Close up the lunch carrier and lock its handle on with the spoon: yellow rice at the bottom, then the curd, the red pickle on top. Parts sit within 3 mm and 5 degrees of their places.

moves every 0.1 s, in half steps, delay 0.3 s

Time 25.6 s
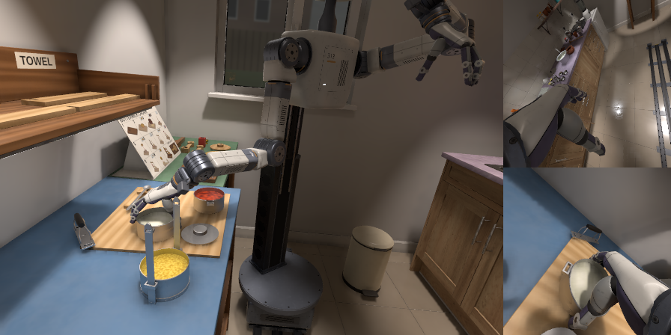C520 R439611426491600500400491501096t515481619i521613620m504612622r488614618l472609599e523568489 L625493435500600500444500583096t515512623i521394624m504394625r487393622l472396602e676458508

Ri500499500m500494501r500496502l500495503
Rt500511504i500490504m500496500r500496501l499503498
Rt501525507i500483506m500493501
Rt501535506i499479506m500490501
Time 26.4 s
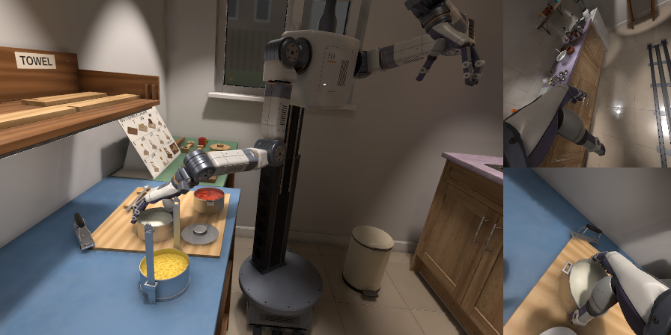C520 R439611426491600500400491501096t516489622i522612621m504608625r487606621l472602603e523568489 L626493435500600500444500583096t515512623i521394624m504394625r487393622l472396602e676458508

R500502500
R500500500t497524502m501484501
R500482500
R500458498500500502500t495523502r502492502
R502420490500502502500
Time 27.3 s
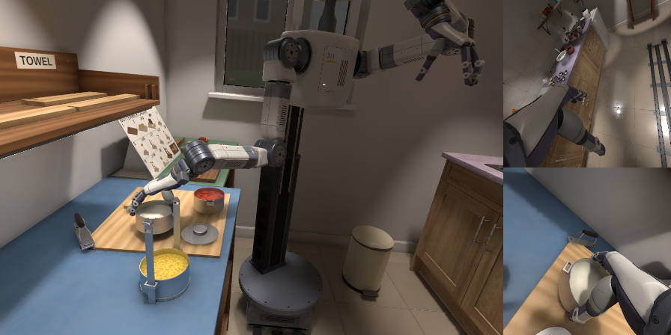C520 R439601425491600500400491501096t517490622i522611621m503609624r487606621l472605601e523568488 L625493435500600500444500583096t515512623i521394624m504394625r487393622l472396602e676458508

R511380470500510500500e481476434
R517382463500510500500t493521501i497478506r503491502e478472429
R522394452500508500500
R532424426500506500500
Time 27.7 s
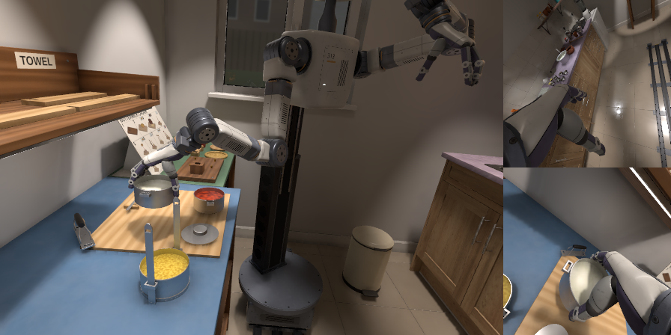C520 R442578420491600500401491508096t516490623i522612620m504610624r487608621l472605601e523565477 L625493435500600500444500583096t515512623i521394624m504394625r487393622l472396602e676458508

R542458405502506500500
R549484391
R550496389500504500500
R546500394t493519501i497476507m503479502r503489503
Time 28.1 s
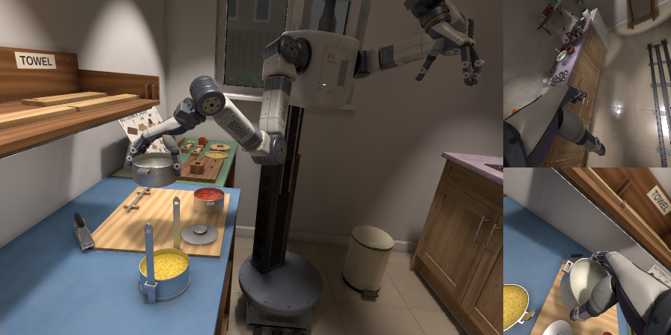C520 R447560409491600501401491513096t515491623i522613620m503611625r487609621l472605601e520559462 L625493435500600500444500583096t515512623i521394624m504394625r487393622l472396602e676458508

R544498402498504500500
R535498424
R525498448
R512496474500500500500i496474507r503488503
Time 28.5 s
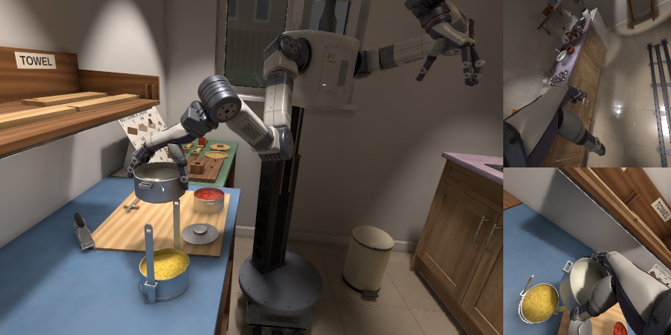C520 R456560387491600502402491516096t515491623i522613620m504611625r487609621l472605601e523550449 L625494435500600500444500583096t515512623i521394624m504394625r487393622l472396602e676458508

hold
Rt495519501i496474506r503487503
hold
hold
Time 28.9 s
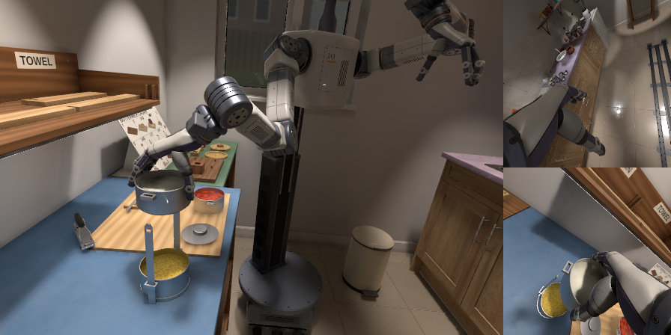C520 R460560378491600502402491517096t514491623i523613620m504610625r487609621l472605601e524544443 L625494435500600500444500583096t515512623i521394624m504394625r487393622l472396602e676458508

hold
R500516500496502501500
R498536500491504504500t496519501i495476506r503487503
R498554501
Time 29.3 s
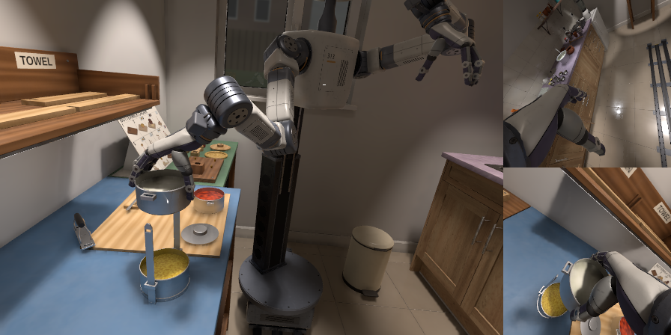C520 R460560378491600502402491517096t514491623i522612620m504610625r487609621l472605601e524544443 L625493435500600500444500583096t515512623i521394624m504394625r487393622l472396602e676458508

R498554501
R500544500
R502530500
R501522502
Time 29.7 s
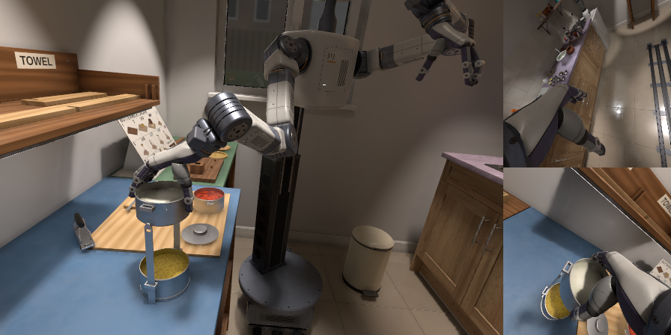C520 R460568378490599498402490519096t515491623i522612620m504610625r487609621l472605601e525546445 L625494435500600500444500583096t515512623i521394624m504394625r487393622l472396602e676458508

R501522502
R500530502
R500546500
R500572500
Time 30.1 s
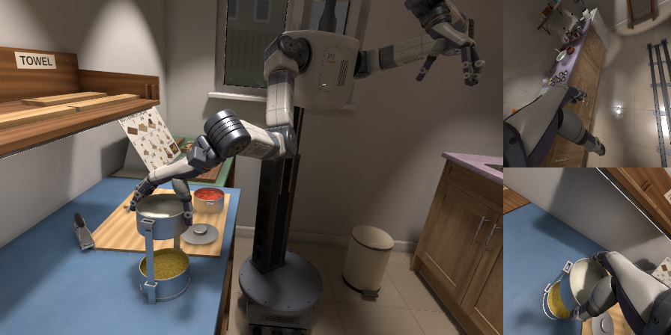C520 R460575378490599498402490519096t515491623i522612620m504610625r487609621l472605601e525548447 L625494435500600500444500583096t515512623i521394624m504394625r487393622l472396602e676458508

R500588500
R500584502
R500564502t497519501i494476506m504479502r504486503
R500542502
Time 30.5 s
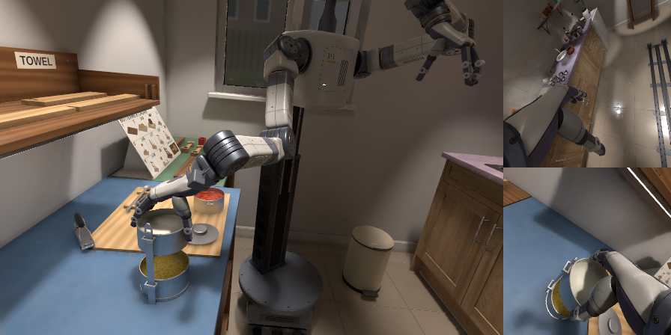C520 R460586377490599498402490519096t515491623i522612620m504610625r487609621l472605601e525550449 L625493435500600500444500583096t515512623i521394624m504394625r487393622l472396602e676458508

R501524502
R502510500
hold
hold
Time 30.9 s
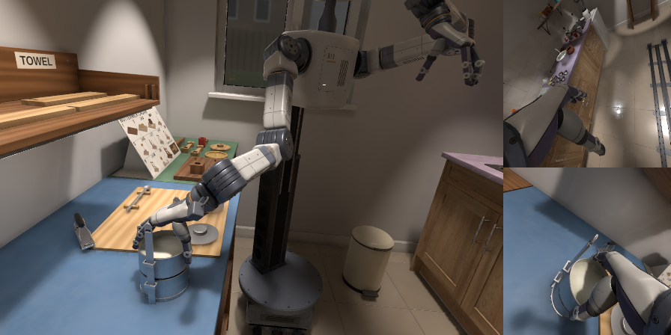C520 R459599378490599498402490519096t516491623i521613620m504610625r487608621l472605601e523551451 L625494435500600500444500583096t515512623i521394624m504394625r487393622l472396602e676458508

R500500500
Rt494520501i495475506
Re482504508
Re459508517
Re443510521
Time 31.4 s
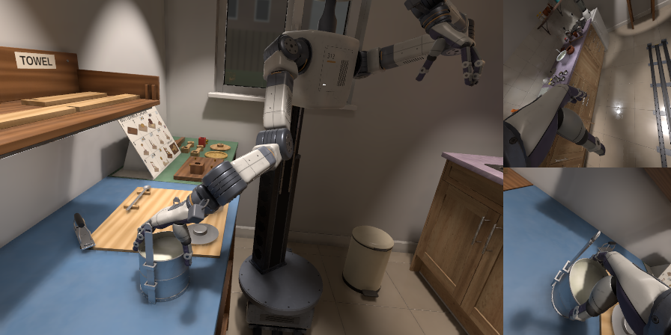C520 R460600378489599498402490519096t517491623i521613620m504610625r487608621l472605601e523551451 L625493435500600500444500583096t515512623i521394624m504394625r487393622l472396602e676458508

Re440506520
Re438502518
Re437496515
Re435492513
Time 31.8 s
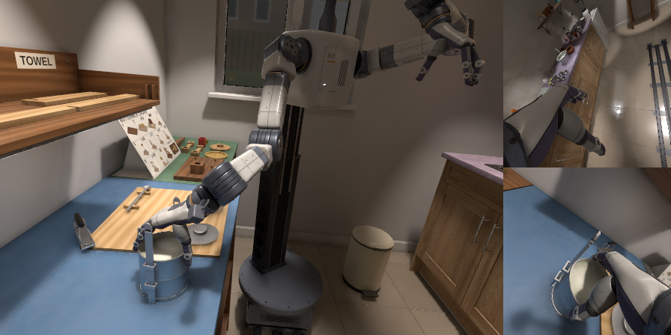C520 R460600378489599498402490519096t516491623i521613620m504610625r487608621l472605601e516552453 L625494435500600500444500583096t515512623i521394624m504394625r487393622l472396602e676458508

Re436486509
Re438482508
Re439476504
Re442472500
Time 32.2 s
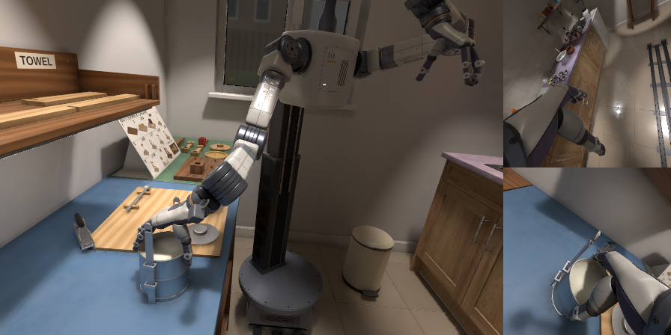C520 R460600378489599498402490519096t516491623i521613620m504610625r487608621l472605601e504552456 L625494435500600500444500583096t515512623i521394624m504394625r487393622l472396602e676458508

Re445468497
Re448466496
Re450462492
R500500498e455460489
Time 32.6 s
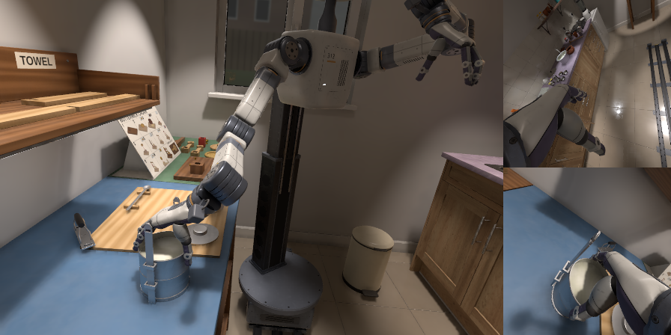C520 R460600378489599498402490519096t516491623i521613620m504610625r487608621l472605601e492547457 L625493435500600500444500583096t515512623i521394624m504394625r487393622l472396602e676458508

Re458456488
Re463454485
Re467454484
R500502500t495514501i497482505m502485501r503492502e473456483
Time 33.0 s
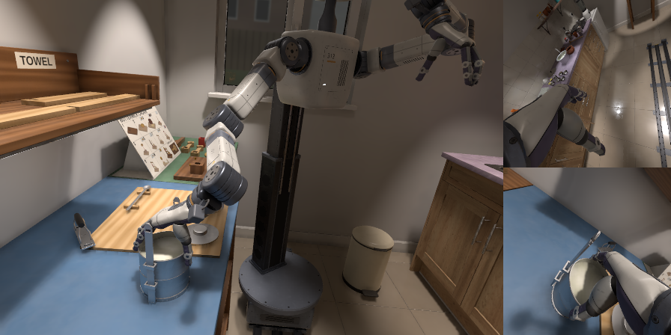C520 R460600378489599498402490519096t516491623i521613620m504610625r487608621l472605601e482540456 L625494435500600500444500583096t515512623i521394624m504394625r487393622l472396602e676458508

Rt499504501i499495502m501496501r501497501e482468488
Rt500499500i500501499m500501499r500501499l500501499
Rt500497499i499503498m500503498r500503498l500504498
Rt499495499i499504497m500504497r500504497l500506496
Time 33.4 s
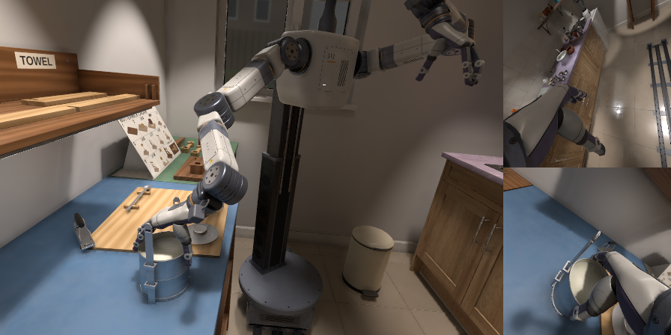C520 R460600378489599498402490519096t516491623i522613620m504611625r487609621l472605601e476531452 L625493435500600500444500583096t515512623i521394624m504394625r487393622l472396602e676458508

Rt498486493i499511491m501506494r501506495l500510493
Rt498485492m501507493r501508495l500505496
Rt498489493i500503498m500502498r500503498l500503498
Rt499499499i500495504m500499501
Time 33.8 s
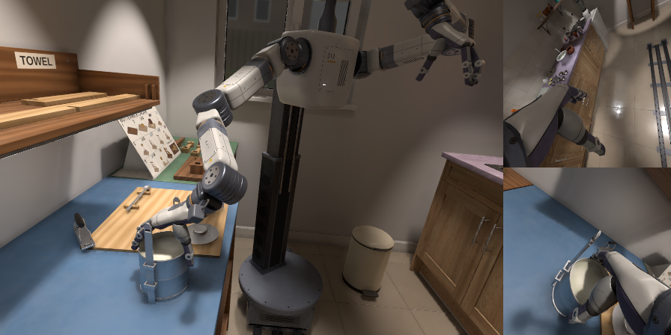C520 R460600378490599498402490519096t517484622i521618617m503615622r487613618l472610598e475529452 L625493435500600500444500583096t515512623i521394624m504394625r487393622l472396602e676458508

Rt502504502i500491507m500497502
Ri500493505
Rt502503501
Ri500498501
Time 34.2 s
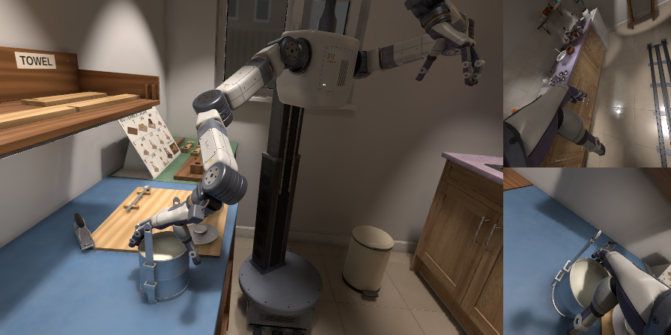C520 R460600378489599498402490519096t514473615i521622614m504618619r487617615l472614595e475529452 L625493435500600500444500583096t515512623i521394624m504394625r487393622l472396602e676458508

hold
hold
Rt498500500
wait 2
R500494500
R500478500i500499501
R500454500
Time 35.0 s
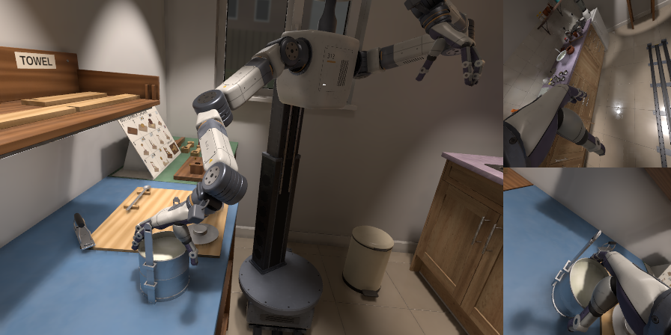C520 R460600378489599498402490519096t515478617i521616618m504617619r487617615l472614595e475529452 L625493435500600500444500583096t515512623i521394624m504394625r487393622l472396602e676458508

R500426500
R500404502e461448501
R500390502i500501499
R500382502
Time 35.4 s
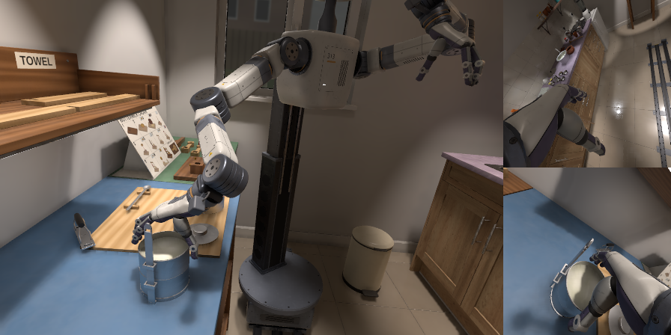C520 R460594378489599498402490519096t515478617i521615619m504617619r487617615l472614595e473527452 L625494435500600500444500583096t515512623i521394624m504394625r487393622l472396602e676458508

R501382502
R502390509502498500500
R501422529
R503454548502496500500
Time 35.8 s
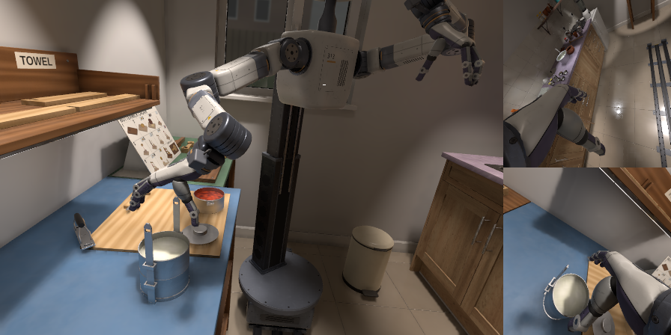C520 R460572378489599497402490519096t515478617i521616618m504617619r487617615l472614595e465517452 L625493435500600500444500583096t515512623i521394624m504394625r487393622l472396602e676458508

R507470557
R512482569500494498500
R512494587502492499500e468532573
R508506601502492500500e464520582
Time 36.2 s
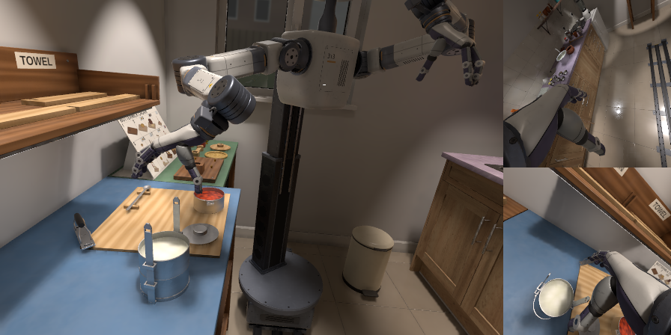C520 R460558384489599498402489517096t515478617i521616618m504617619r487617615l472614595e458505455 L625494435500600500444500583096t515512623i521394624m504394625r487393622l472396602e676458508

R509512609502492500500e461500585
R510524611502490500500e466500589
R510536611502488500500e475516595
R511550606502488499500e485530595
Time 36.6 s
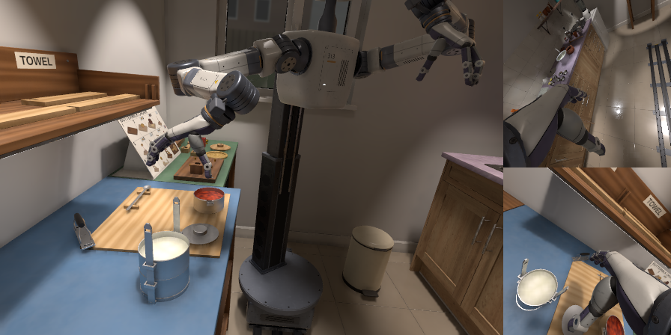C520 R463557401489599498401490512096t515478617i521616618m504617619r487617615l472614595e452508468 L625494435500600500444500583096t515512623i521394624m504394625r487393622l472396602e676458508

R513560600502488499500
R513566598502486499500
R514568596502486499500e502524593
R513570598502486499500e512534604
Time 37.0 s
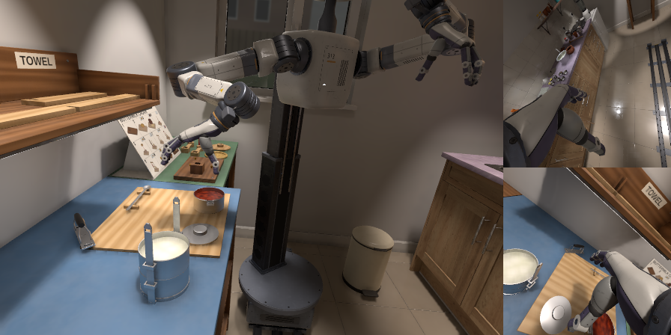C520 R465565423490599498401490504096t515478617i521616618m504617619r487617615l472614595e446510487 L625494435500600500444500583096t515512623i521394624m504394625r487393622l472396602e676458508

R514568596502486499500e526546615
R514568596502486500500e536544624
R514568596502486500500e542532623
R512566594502486500500e550524625
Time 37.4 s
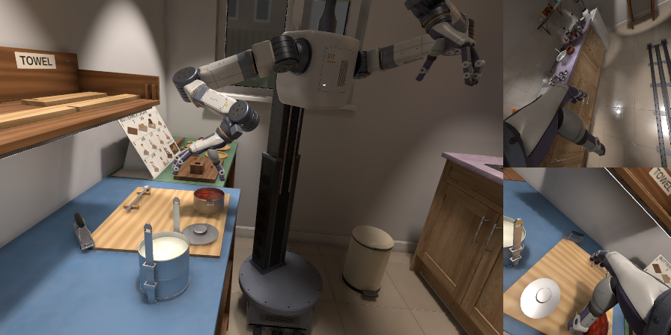C520 R468578442490600498401490494096t515478617i521616618m504617619r487617615l472614595e446516505 L625493435500600500444500583096t515512623i521394624m504394625r487393622l472396602e676458508

R511562589502488499500e563522629
R510554579500490498500e570520618
R509540558500492500500e561512589
R506526536500494500500e542508555
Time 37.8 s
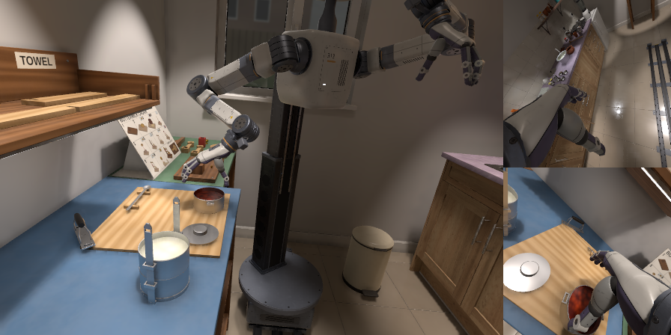C520 R470591461491600498402490484096t515478617i521616618m504617619r487617615l472614595e454523529 L625494435500600500444500583096t515512623i521394624m504394625r487393622l472396602e676458508

Re522504526
hold
R498500500
hold
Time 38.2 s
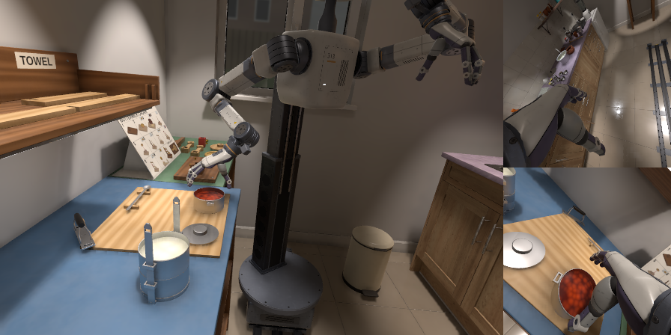C520 R472598471491600498403491479096t515478617i521616618m504617619r487617615l472614595e466525548 L625493435500600500444500583096t515512623i521394624m504394625r487393622l472396602e676458508

R500502502
R500514500e515514506
R500528498
R500544498
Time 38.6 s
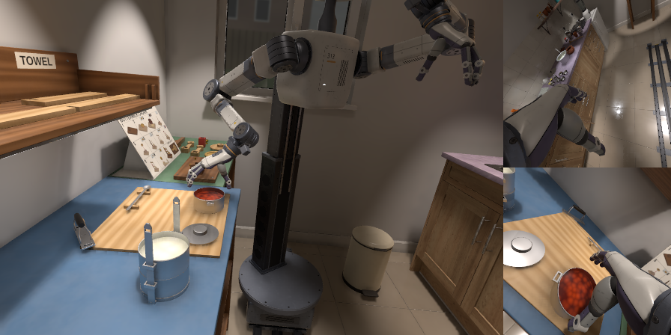C520 R472598471491600498403491479096t515478617i521616618m504617619r487617615l472614595e467526549 L625493435500600500444500583096t515512623i521394624m504394625r487393622l472396602e676458508

R500552500
R502550500
R500538500
R500522500
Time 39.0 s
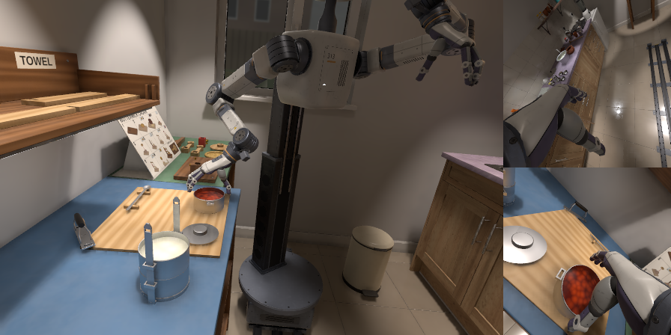C520 R472605471491600498403491479096t515478617i521616618m504617619r487617615l472614595e470529549 L625493435500600500444500583096t515512623i521394624m504394625r487393622l472396602e676458508

R500508500
hold
hold
Rt500504503i500496503m500495503r500496503l500495504
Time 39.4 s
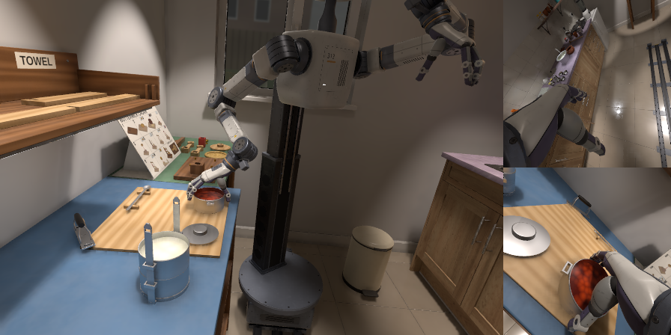C520 R472611471491600498403491479096t515478617i521616618m504617619r487617615l472614595e472532549 L625493435500600500444500583096t515512623i521394624m504394625r487393622l472396602e676458508

hold
Rt500503502i500495503m500495503r500496503
Rt501499499i500499501m500495503r500495503l500492505
Rm500495503r500495503
Ri500499500m500495502r500495503
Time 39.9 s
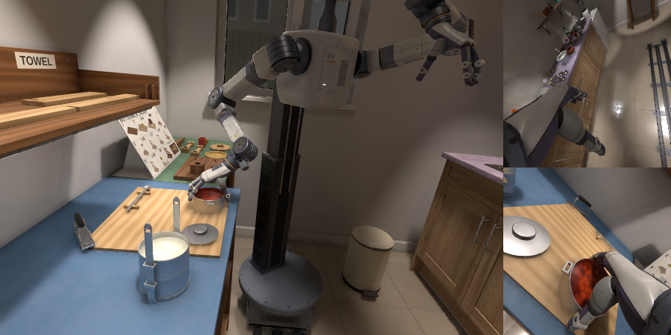C520 R472611471491600498403491479096t514479619i521615620m504613622r487614618l472609599e472532549 L625493435500600500444500583096t515512623i521394624m504394625r487393622l472396602e676458508

Rm500495501r500495502
Rm500495501r500494501
Rt500506502i500496502m500499500r500497500l500501500
Rt500520506i500489504m500496501
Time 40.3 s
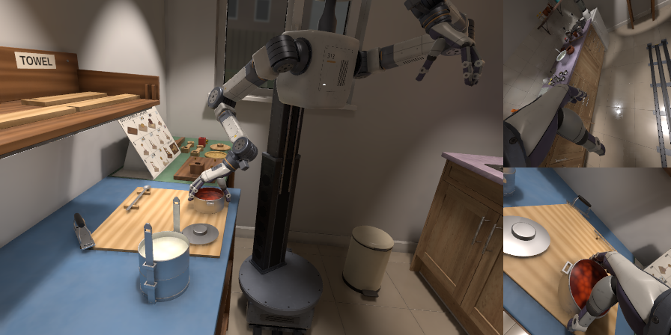C520 R472611471491600498403491479096t515478618i521614620m504607625r487608621l472602603e472532549 L625493435500600500444500583096t515512623i521394624m504394625r487393622l472396602e676458508

Rt500532507i499483505m500492501
Rt500533505i499481505m500488501
Rt500528504i499480505m500485501r501492502
Rr501491502
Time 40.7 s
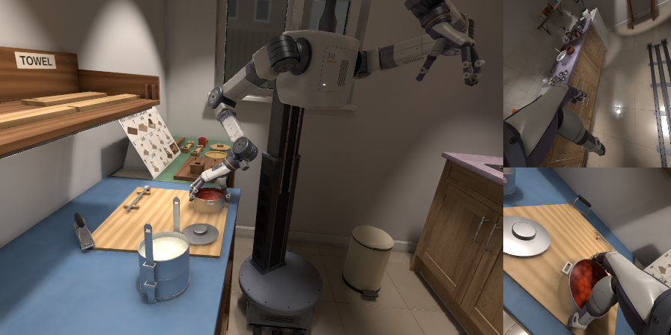C520 R472611471491600498403491479096t516485620i521611621m504607625r487605622l472603603e472532549 L625493435500600500444500583096t515512623i521394624m504394625r487393622l472396602e676458508

Rt499526503
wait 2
R499482498e492492498
R500460492500502502500t497525502m501484501e489490495
R507440463500506502500e490510475
R516434432500512500500e495542445
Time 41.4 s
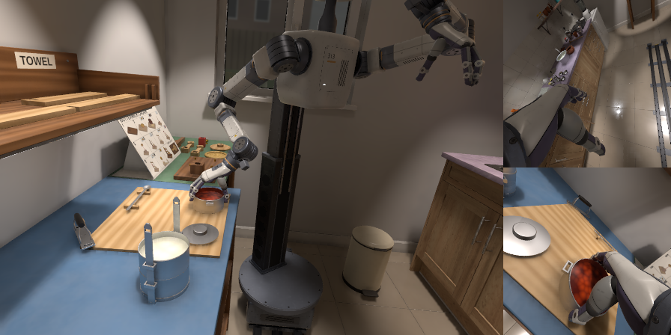C520 R472611471492600498403491479096t517489622i522611621m503608625r487605621l472603603e472532549 L625493435500600500444500583096t515512623i521394624m504394625r487393622l472396602e676458508

R524440403500516500500t495524502m502483502r502491502e503568412
R524448391500518500500e508576389
R514446392500516500500t494523502e507564384
R502440406500514500500e501544393
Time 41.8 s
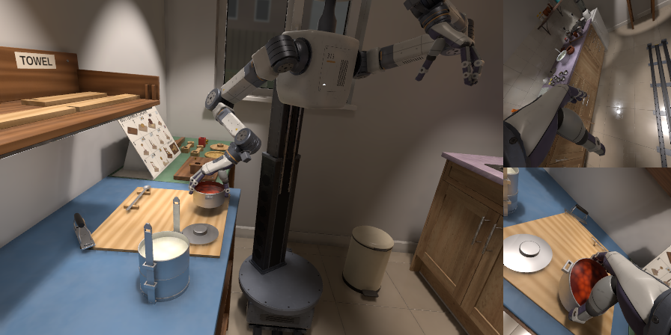C520 R474600463491600498402491484096t517490622i522612620m503609625r487606621l472603603e470534544 L625493435500600500444500583096t515512623i521394624m504394625r487393622l472396602e676458508

R490432421500510500500
R482426430500506500500t493522501i498478506e544548430
R474420438500504502500e621590443
R472420444500506502500t492521501r503491502e662600428
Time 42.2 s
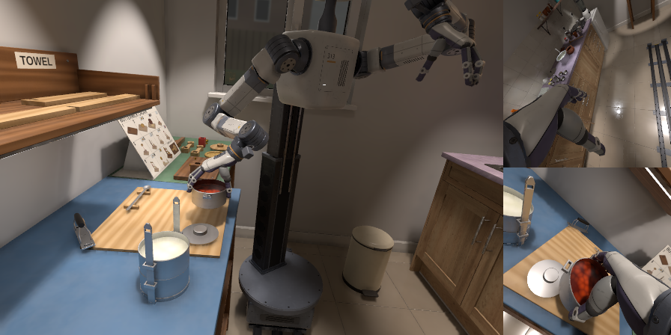C520 R476590442491600499401491495096t517490623i522612620m504610625r487607621l472603603e472547523 L625494435500600500444500583096t515512623i521394624m504394625r487393622l472396602e676458508

R473422448500506502500e647574404
R472422444500506502500e610538387
R470426437500506502500i497475507m502479502r503489503e578512375
R470436427501506502500e551492373
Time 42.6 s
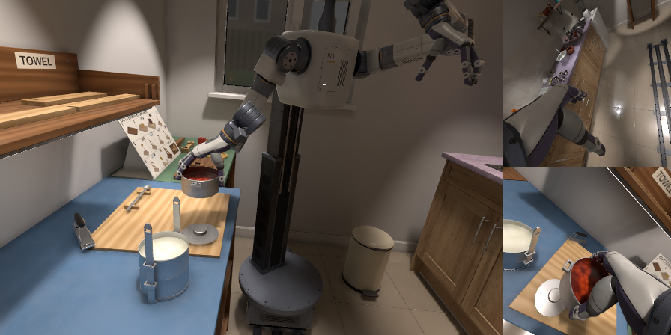C520 R471574430491600500400491499096t516491623i522614619m503611625r487609620l472603603e490561509 L625493435500600500444500583096t515512623i521394624m504394625r487393622l472396602e676458508

R473454409500508502500e550480370
R477472392500512502500e561468367
R483488383500514502500m503478502r503487503e569456369
R484496379500514502500e569442375
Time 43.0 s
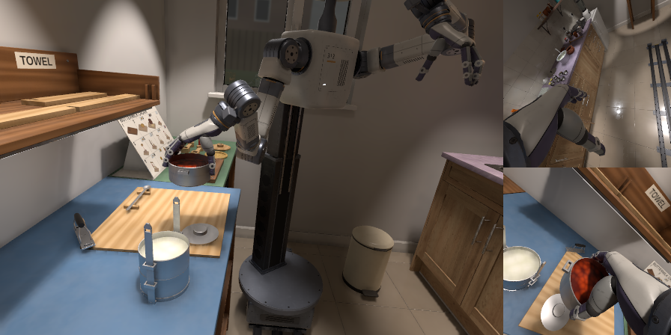C520 R465562417491600501400491503096t516492623i522614620m503611625r487609620l472603603e507565485 L625493435500600500444500583096t515512623i521394624m504394625r487393622l472396602e676458508

R486498381500512502500e559432385
R488498390500510502500e531430405
R490498413498508501500
R491498442498506501500
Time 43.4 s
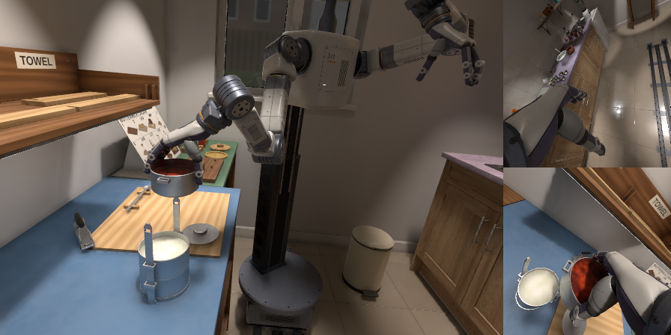C520 R461560394492600502401492513096t516492623i522614620m504611625r487609620l472603603e519556459 L625494435500600500444500583096t515512623i521394624m504394625r487393622l472396602e676458508

R495496470
hold
Rt495519501i496474507m503479502
hold
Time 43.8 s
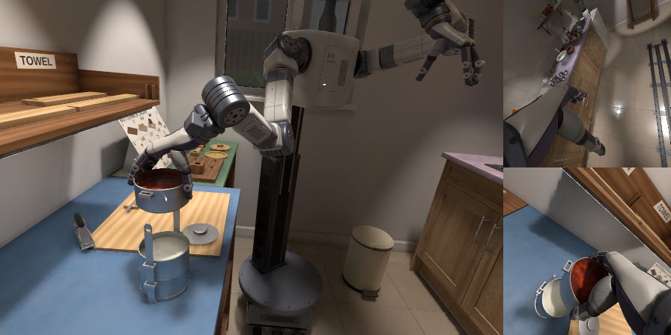C520 R459560379492600502402492518096t516492623i522614620m504611625r487609620l472603603e522545444 L625494435500600500444500583096t515512623i521394624m504394625r487393622l472396602e676458508

hold
R504518501498500501500
R506538499495500503500
R506554501495500503500
